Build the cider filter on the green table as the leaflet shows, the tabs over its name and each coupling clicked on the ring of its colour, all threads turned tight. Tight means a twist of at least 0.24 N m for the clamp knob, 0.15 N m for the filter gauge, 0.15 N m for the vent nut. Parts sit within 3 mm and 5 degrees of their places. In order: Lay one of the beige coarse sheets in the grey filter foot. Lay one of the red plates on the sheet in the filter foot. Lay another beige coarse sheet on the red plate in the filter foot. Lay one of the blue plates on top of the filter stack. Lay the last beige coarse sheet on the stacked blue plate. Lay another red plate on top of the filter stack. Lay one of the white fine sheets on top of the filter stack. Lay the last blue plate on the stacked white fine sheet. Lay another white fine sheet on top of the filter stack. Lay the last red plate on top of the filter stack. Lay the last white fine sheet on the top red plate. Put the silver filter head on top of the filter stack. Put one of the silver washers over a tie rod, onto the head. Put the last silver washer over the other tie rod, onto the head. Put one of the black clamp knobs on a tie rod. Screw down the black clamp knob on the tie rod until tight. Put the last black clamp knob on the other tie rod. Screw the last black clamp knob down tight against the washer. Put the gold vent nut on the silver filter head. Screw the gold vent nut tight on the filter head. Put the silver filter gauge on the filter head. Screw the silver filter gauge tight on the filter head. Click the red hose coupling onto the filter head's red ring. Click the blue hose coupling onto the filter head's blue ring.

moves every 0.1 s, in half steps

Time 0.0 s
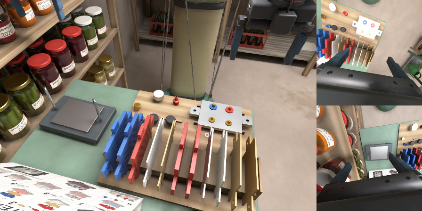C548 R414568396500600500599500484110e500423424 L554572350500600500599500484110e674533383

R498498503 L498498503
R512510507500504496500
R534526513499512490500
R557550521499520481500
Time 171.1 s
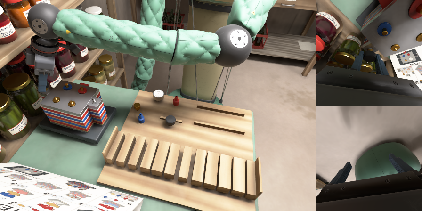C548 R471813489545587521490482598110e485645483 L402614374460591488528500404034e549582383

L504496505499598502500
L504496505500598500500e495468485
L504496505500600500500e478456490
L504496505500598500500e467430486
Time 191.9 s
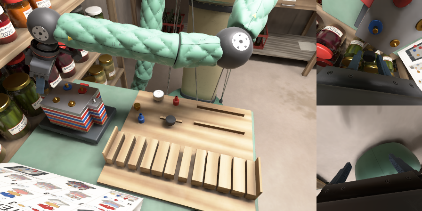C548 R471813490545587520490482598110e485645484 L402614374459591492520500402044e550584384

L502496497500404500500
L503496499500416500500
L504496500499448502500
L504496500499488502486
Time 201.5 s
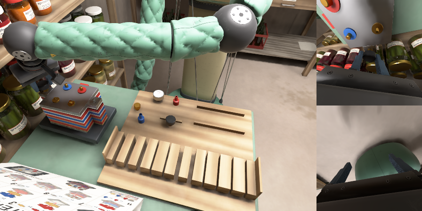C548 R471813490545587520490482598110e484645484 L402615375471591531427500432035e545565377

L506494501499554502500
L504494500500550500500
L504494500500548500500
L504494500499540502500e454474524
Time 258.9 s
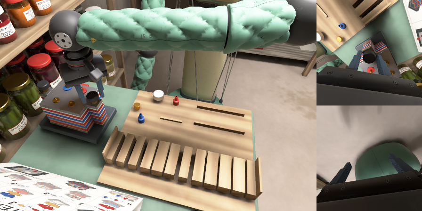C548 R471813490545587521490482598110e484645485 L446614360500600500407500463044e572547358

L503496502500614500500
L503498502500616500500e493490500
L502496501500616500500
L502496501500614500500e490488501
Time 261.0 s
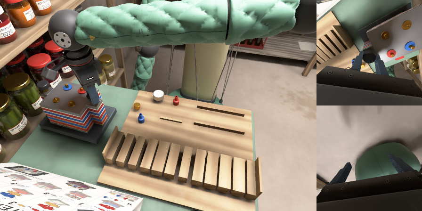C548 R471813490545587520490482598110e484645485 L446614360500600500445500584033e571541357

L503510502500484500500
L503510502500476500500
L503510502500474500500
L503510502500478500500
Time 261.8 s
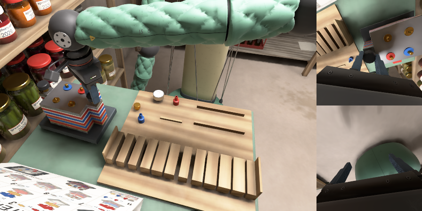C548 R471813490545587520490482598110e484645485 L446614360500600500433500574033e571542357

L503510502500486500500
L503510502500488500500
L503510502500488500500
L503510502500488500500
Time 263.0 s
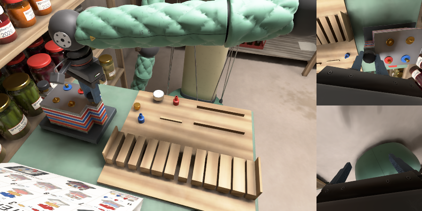C548 R471813490545587520490482598110e484645485 L446614360500600500416500554033e572543358

L503510502500420500500e499522506
L503510502502412501500e499526506
L503510502502408501500e499524506
L503510502500408500500
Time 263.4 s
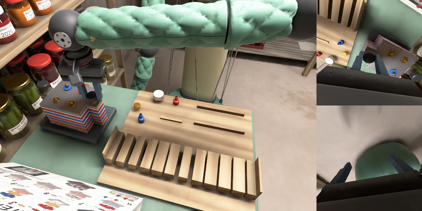C548 R471813490545587520490482598110e484645485 L446614360500600500400500500033e572545358

L503510502500414500500
L503510502500446500500
hold
hold
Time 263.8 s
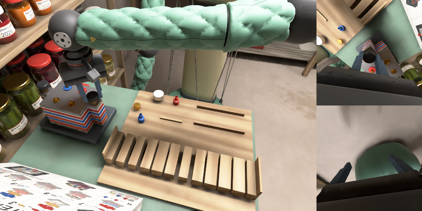C548 R471813490545587520490482598110e484645485 L446614360500600500408500461033e572547358

hold
hold
L503508502499462502500
L503506502499422502500e497520505
L503504502499396502500
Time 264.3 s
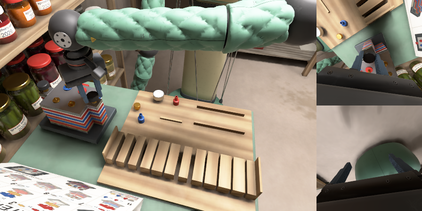C548 R471813490545587521490482598110e484645485 L446614361500600500421500439033e572549359

L503502502499388502500
L503500502499382502500e497530510
L503498502499382502500
L502496501499382502500e495524509
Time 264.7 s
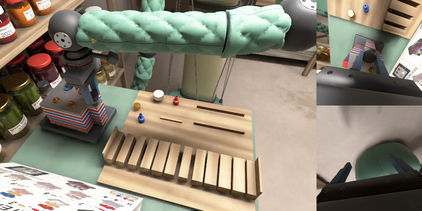C548 R471813490545587521490482598110e484645485 L446614361500600500489500401033e573553360

L502496501499382502500
L502496501499382502500
L502496501500380500500e493530512
L502496501500382500500
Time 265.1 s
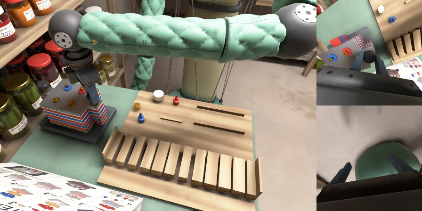C548 R471813490545587520490482598110e484645484 L446614361500600500566500425033e573559361

L503496502498384499500
L503496502498384499500
L503496502500382500500e491532516
L503496502500384500500
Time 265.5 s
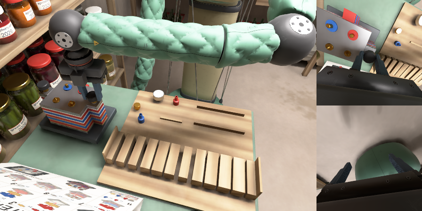C548 R471813490545587521490482598110e484645484 L446614361500600500600500497033e573565364

L503496502500382500500
L503496502500382500500e486536520
L503496502500386500500
L503496502500392500500
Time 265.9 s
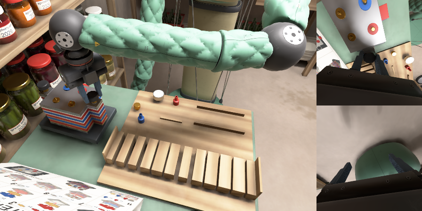C548 R471813490545587520490482598110e484645484 L446614361500600500570500571033e572573367

L503496502500404500500e486530520
L503496502500442500500
hold
hold
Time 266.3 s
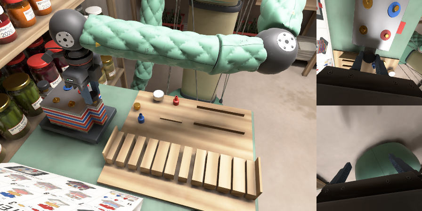C548 R471813490545587521490482598110e484645485 L446614361500600500531500595033e571577370

hold
hold
L503496502500538500510
L503496502500578500500
L503496502500604500500e497462482
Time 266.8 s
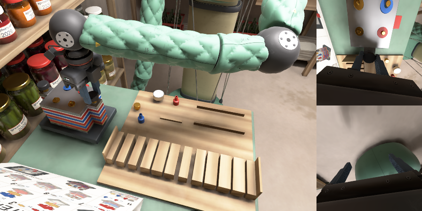C548 R471813490545587521490482598110e484645485 L446614361500600500554500584041e572575368

L504496500500612500500
L503496499500616500500
L502498501500616500500e495462485
L502496501500618500500
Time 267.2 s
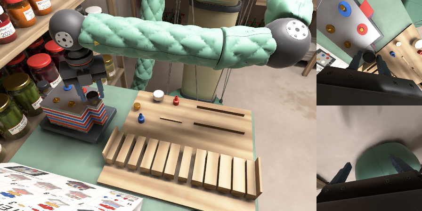C548 R471813490545587521490482598110e484645484 L446614361500600500598500520043e573567365

L503496502500618500500
L503496502500618500500e492468491
L503496502500616500500
L502496501500614500500
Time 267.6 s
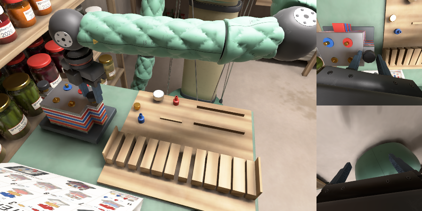C548 R471813490545587521490482598110e484645485 L446614360500600500581500441043e573560362

L503498502500616500500e492474493
L502494501500620500500
L503496502500616500500
L502496501500616500500e490478497
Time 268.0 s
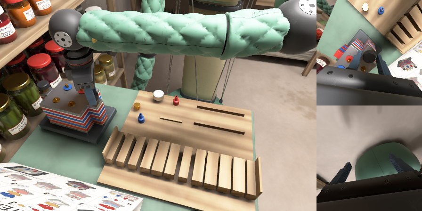C548 R471813490545587521490482598110e484645484 L446614361500600500511500401043e573554360

L502496501500618500500
L502496501500618500500
L503496502500618500500e492480498
L503496502500616500500
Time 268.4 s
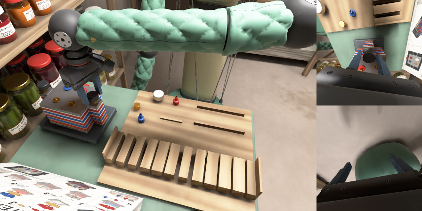C548 R471813490545587520490482598110e484645484 L446614360500600500435500424043e573549359

L503496502500616500500
L502498501500606500500e493488500
L502496501500596500500
L503496502500560500500
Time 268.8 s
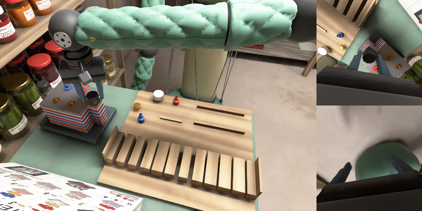C548 R471813490545587520490482598110e484645485 L446614360500600500400500490043e572545358

L503496502500524500460
L503496502500504500460
L502496501500500500463
hold
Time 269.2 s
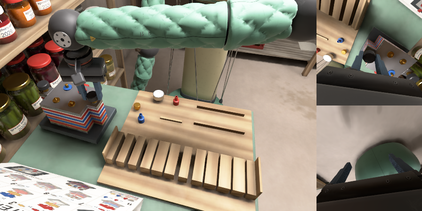C548 R471813490545587521490482598110e484645485 L446614361500600500400500501034e572545358

L503496502500494500500
L503496502500462500500
L503496502500426500500e493512505
L503494502500400500500
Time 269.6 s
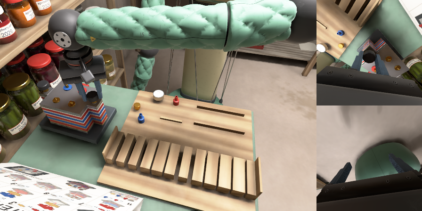C548 R471813490545587521490482598110e484645485 L446614361500600500405500468034e572546358

L503494502500388500500
L503494502500382500500e493524508
L503494502500384500500
L503494502500384500500
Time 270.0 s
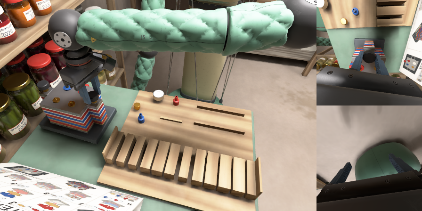C548 R471813490545587521490482598110e484645484 L446614361500600500459500409034e573550359

L503494502500384500500e492526509
L503494502500382500500
L503494502500382500500
L503494502500380500500e491528511
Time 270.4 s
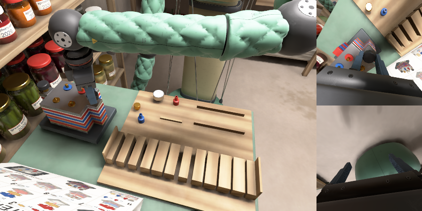C548 R471813490545587521490482598110e484645484 L446614361500600500539500408034e573556360

L503494502500382500500
L503494502500382500500
L503494502500382500500e488530514
L503494502500384500500
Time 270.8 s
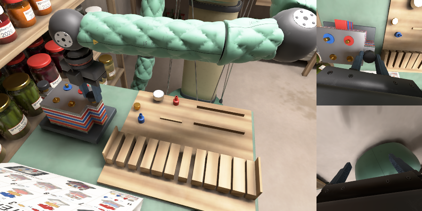C548 R471813490545587521490482598110e484645484 L446614361500600500594500467034e573561362

L503494502500384500500
L503494502500384500500e488534516
L503494502500384500500
L503494502500384500500
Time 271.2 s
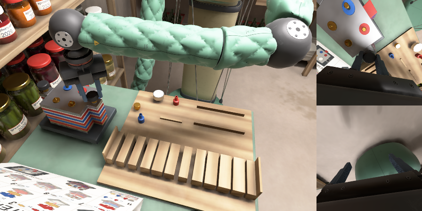C548 R471813490545587521490482598110e484645484 L446614361500600500588500547034e573568365

L503494502500382500500e485536522
L503494502500392500500
L503494502500404500500
L503494502500442500500
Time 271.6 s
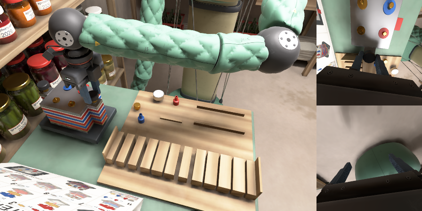C548 R471813490545587520490482598110e484645485 L447613361500600500536500593034e572575369

L502496501500478500500
hold
L502498501
hold
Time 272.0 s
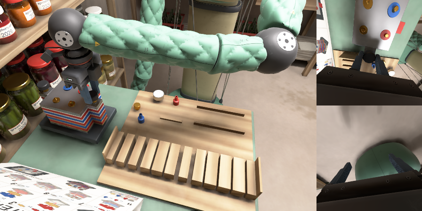C548 R471813490545587521490482598110e484645485 L446613360500600500532500595034e571577370

L503494502e495492497
L503490502
L503488502
L503490502
